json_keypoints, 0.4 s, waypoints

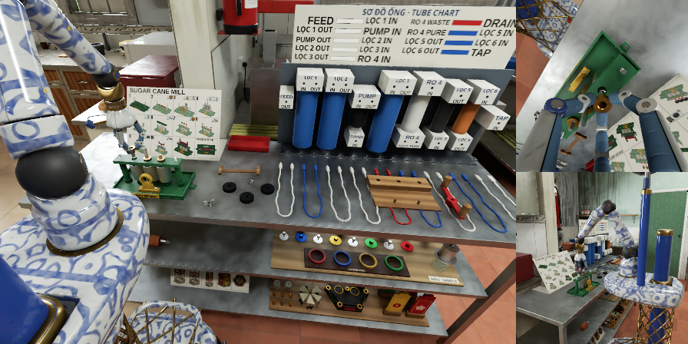R 430 86 165, 1 -1 -100, 98 18 0, 22, tips 0 -18 146, 17 10 146, -17 9 146. Base. Camera -315 -447 649, 80 9 -59, 11 -99 0
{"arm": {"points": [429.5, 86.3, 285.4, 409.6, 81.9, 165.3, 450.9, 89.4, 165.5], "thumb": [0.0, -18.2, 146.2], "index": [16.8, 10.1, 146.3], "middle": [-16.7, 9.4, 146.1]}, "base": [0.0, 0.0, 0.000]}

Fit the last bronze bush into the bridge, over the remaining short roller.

{"arm": {"points": [429.4, 86.4, 267.9, 417.0, 83.4, 147.8, 443.6, 88.2, 147.9], "thumb": [0.0, -7.2, 141.9], "index": [3.2, 2.5, 139.3], "middle": [-3.5, 1.9, 139.7]}, "base": [0.0, 0.1, 0.000]}
